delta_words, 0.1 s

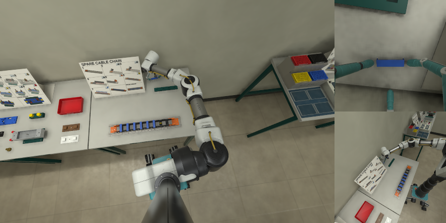R -119 1073 747, -6 98 20, -96 -10 24, 80, tips 0 -46 199, 40 23 199, -40 23 200. Base. Camera 1095, 0 93 36, 100 0 0

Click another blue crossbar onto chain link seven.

R down 5 close 7t500503500i497498500m504498499 B500500500
